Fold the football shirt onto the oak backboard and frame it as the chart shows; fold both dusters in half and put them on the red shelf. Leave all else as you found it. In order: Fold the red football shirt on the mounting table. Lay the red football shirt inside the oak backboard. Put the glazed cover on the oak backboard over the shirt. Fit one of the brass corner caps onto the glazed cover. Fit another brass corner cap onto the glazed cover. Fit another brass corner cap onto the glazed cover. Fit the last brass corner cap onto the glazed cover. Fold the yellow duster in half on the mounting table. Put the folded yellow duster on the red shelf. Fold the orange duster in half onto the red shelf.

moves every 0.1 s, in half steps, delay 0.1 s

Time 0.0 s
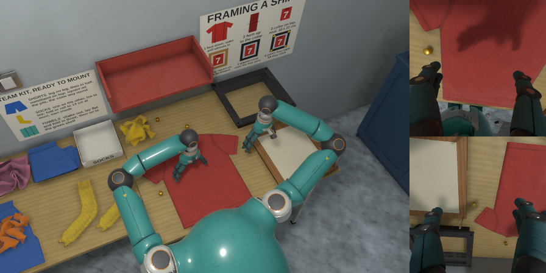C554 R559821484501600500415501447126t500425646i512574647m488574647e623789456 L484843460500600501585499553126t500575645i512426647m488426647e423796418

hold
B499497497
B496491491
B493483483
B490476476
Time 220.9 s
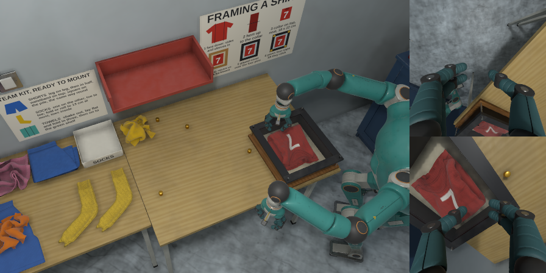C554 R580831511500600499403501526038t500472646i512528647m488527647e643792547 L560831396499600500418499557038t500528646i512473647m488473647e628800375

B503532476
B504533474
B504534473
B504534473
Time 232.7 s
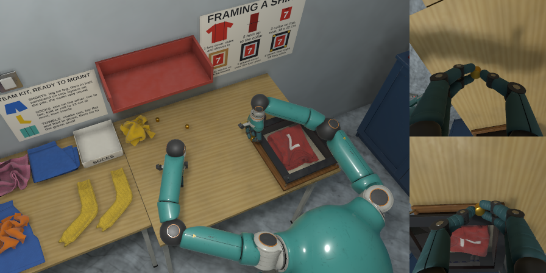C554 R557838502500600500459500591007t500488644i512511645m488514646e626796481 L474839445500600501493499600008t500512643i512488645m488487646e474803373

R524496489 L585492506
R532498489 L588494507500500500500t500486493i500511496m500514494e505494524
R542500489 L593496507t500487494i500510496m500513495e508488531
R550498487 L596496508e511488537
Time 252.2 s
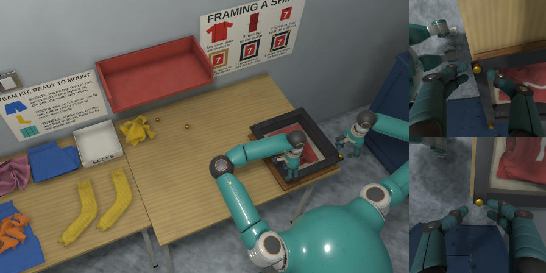C554 R655834481497600504449495586033t500474645i512525646m488525647e725789452 L588835454505600498483503598035t500526646i512475647m488475647e516792431

R501494502500472500500i500501500 L465498494502476499500
R501494502499472498500 L461498495502474499500
R501494502499470498500 L457498493503474500500t500501500i500499500m500499500
R501494502500468500500 L451498492503472500500
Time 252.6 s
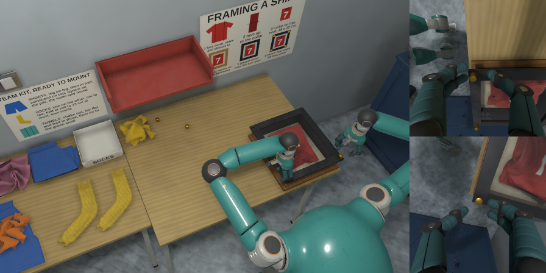C554 R656833481497600504430495571034t500474645i512525646m488525647e725789452 L580834452506600502462501593035t500526646i512475647m488474647e509791426

R502496503500468500500t500499500m500501500 L446498491502470499500
R502496503502468499500 L441498492502470499500
R501498502502466499500 L440498490503470500500t500501500i500499500m500499500
R501498502500464500500 L440498490503470500500
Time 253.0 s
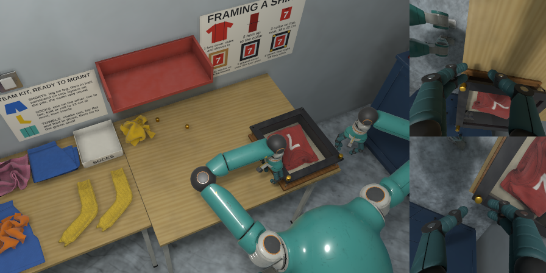C554 R656832482497600503414496551035t500473645i512526646m488526647e725789452 L567834450506600505442499582037t500527646i512474647m488474647e499791418

R502498503499464498500 L440500490503470500500
R502498503500464497500 L441502492503468500500
R501498504502464499500 L441502492503466500500
R502498503500464500500 L440504490503468500500
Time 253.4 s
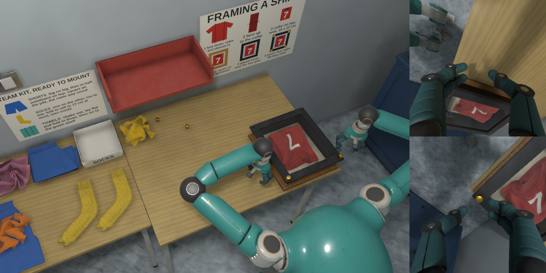C554 R657831482497600502403497526035t500473645i512526646m488526647e725789452 L554834448505600509425498566038t500528646i512473647m488473647e490791407

R501498502500464500500t500499500i500501500m500501500 L440506490504468499500e468496441
R501498502500464500500 L438510491504468499500
R501498502500464500500 L440510493503468500500t500501500i500499500m500499500
R502500503500464497500 L440512493502468499500
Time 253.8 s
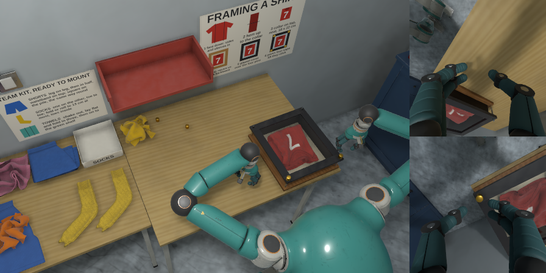C554 R657831483497600501400497498037t500472645i512526646m488526647e724789452 L541836446503599512411497545038t500528646i512473647m488473647e482791395

R502500503500464497500 L438514491502468499500
R500498503500464500500 L438516491503470500500
R500498503500466500500 L440518490503470500500
R502498503500468500500 L441518492503470500500
